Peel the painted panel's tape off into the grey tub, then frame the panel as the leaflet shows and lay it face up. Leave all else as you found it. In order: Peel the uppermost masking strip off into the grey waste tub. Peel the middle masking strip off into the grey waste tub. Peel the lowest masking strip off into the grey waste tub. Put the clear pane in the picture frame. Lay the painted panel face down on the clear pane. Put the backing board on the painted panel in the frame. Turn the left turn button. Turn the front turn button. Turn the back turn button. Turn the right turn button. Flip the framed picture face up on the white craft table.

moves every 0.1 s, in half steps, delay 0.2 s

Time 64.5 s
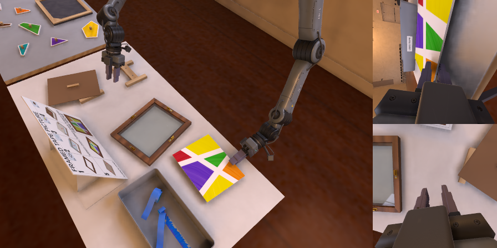C554 R424706465483593467410500545030e449626563 L563735371425542449535591524018e632643450

hold
L500500500502500502482
hold
L500498500500500500500
hold
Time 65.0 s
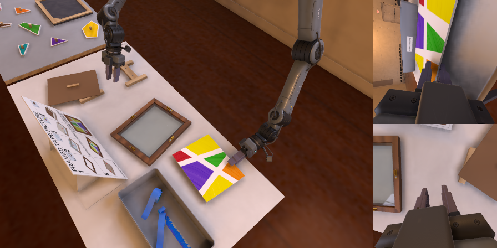C554 R424706465483593466410500545030e449626563 L562735370425542449534591524018e631643449

hold
hold
hold
hold
L504484502
L506456503
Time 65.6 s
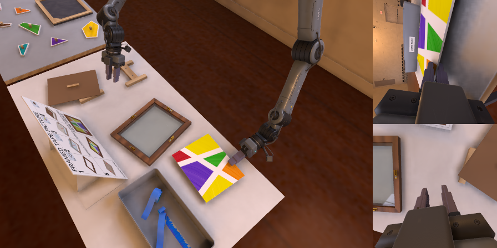C554 R424706465483593466410500545030e449626563 L561734370424540449533592523009e631643449

L509436505
L511424507e566478535
L511416507e562476532
L511418507
L506426503
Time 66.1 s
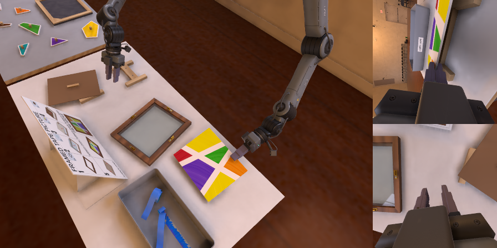C554 R424706465483593466410500545030e449626563 L562722370424540448532592524004e642640456

L502444500
L500468500
hold
hold
hold
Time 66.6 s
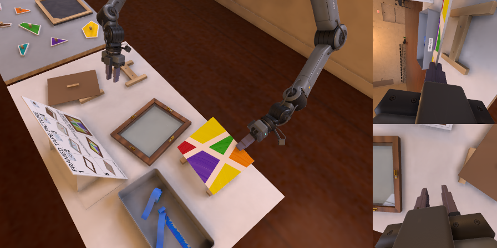C554 R424706465483593466410500545030e449626563 L564704372425543449535590525003e653634460

hold
L500498500
R500498500e494504501 Le506508503
Re490512503 Le510516503
Re492520503 L500498500500500502500e514520504
Re494524501 Le516522504
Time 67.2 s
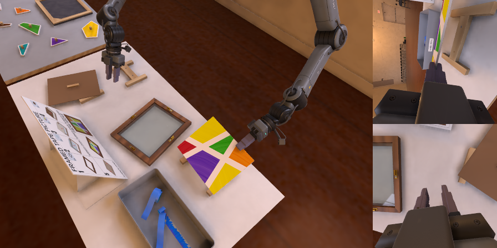C554 R424705465483593466410500545030e448626563 L564704371425543449535590524003e654635460

Re492528501 Le516524504
Re490530501 Le516526504
Re490530499 Le516526502
Re490528497 Le516526502
R500500498e490526497 Le514524502
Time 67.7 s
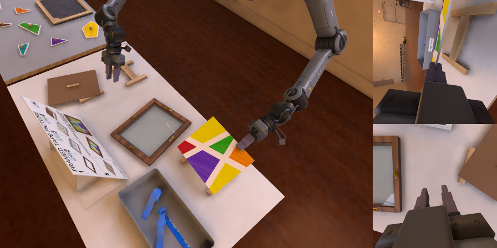C554 R424705465483593466410500545030e446633564 L564703371425542449535591524003e658641461

Re492522497 L500500500e510520501
Re494518497 Le508516501
R500502500
Re498508498 Le502506500
hold
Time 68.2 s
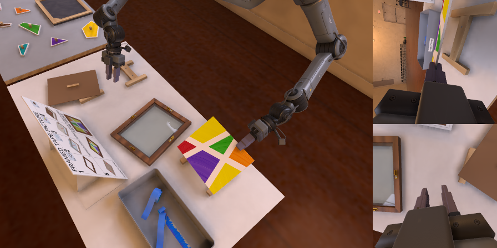C554 R424705465483593466410500545030e444640563 L564703371425542449535591524003e661647461

hold
hold
hold
L485484508507502507500
R500500500 L472464516520504515500
L461452521539498523500
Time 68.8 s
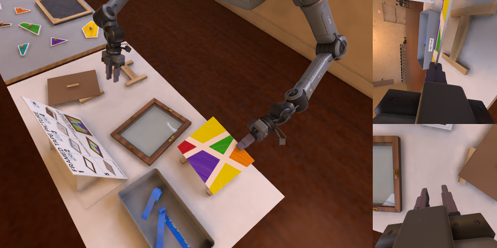C554 R424706465483593467410500545030e444641563 L564703371425542449535591524003e662648461

L454448526555494529500
L448450531563494530500
L445452533567494529500
L441456537569496525500
L439460538568498521500
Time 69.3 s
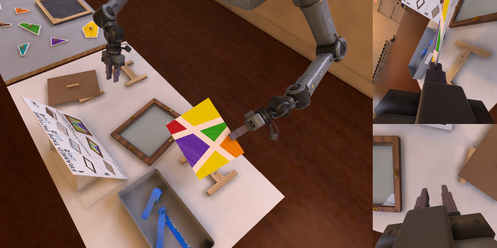C554 R424706465483593467410500545030e444641563 L553691378417543464515579560003e660648458

L436468540568500517500
L434476540569500513500
L434484540570502507500
L436492542570502503500
L436500542571502497500
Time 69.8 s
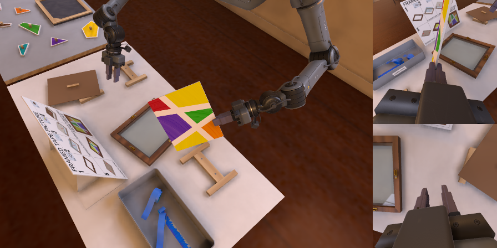C554 R425706465483593467410500545030e444641563 L538682388410542488503534594003e651653448

L436508544569502493500
L436514540568502489500
L438522540569500485500e417514469
L441528539567498480500e424504466
L443536539566498476500e442488452
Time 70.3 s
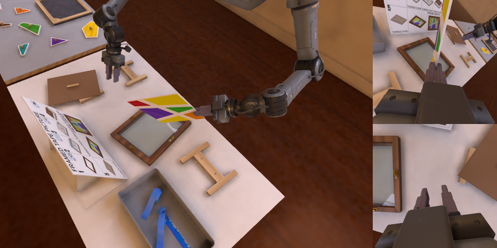C554 R424706465483593467410500545030e444641563 L518683400412543521503462592003e632657436

L449542534564496472500e449478445
L454546530563494468500e442480452
L456550531561490466500e434482461
L460552529557490465500e434478465
L471554518535496476500e441480474
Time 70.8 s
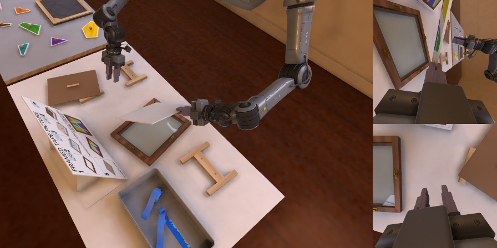C554 R425706465483593466410500545030e444641563 L503693411422542546484416551003e614654424

L483554510511504491500
L491552505
L498544502
L500524500
hold
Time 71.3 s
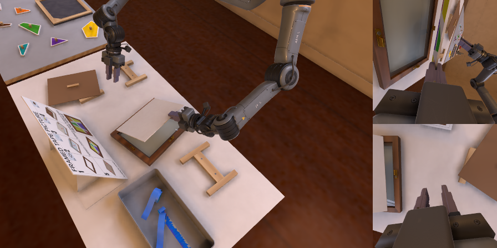C554 R424706465483593467410500545030e444641563 L496708415429542556467409526003e598650418

L500500500
hold
L500502500
L498512502502500500500
L498522504
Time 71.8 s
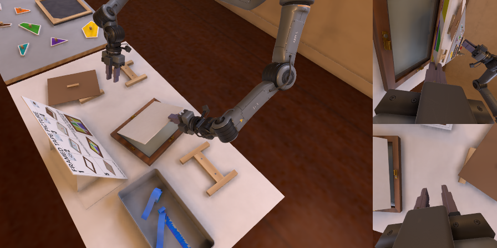C554 R424706465483593466410500545030e444641563 L496711415429542556467409527003e597650418

L495524505502500500500
L496518503500500500527
L496510501500500500500
hold
hold
